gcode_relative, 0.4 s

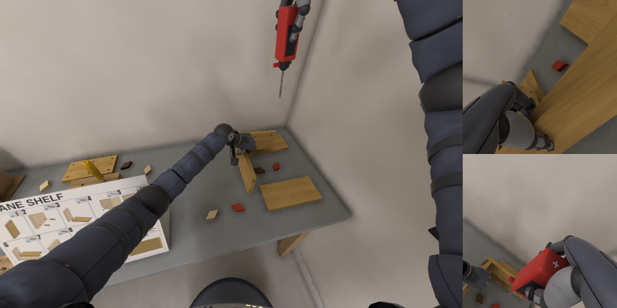R 618 -141 578, 0 0 -100, 95 30 0, 35, tips 17 25 124, 22 75 126, 6 75 125, -12 67 122, -28 71 109. L 661 -62 110, 36 8 -93, -24 97 -1, 13, tips 12 -19 128, 19 -45 120, 4 -48 120, -12 -49 117, -24 -49 105. Base. Head 0 47. Camera 131 0 673, 68 0 -73, 0 -100 0

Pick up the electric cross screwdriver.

T1 G91 G1 X0.0 Y0.0 Z0.0 A0.0 B0.0 C0.0 S20.0
T2 G91 G1 X0.3 Y0.3 Z-17.6 A0.0 B0.0 C0.0 S0.0
T2 M100 (middle) -0.2 2.2 -1.6
T2 M100 (little) -1.1 -4.2 1.8
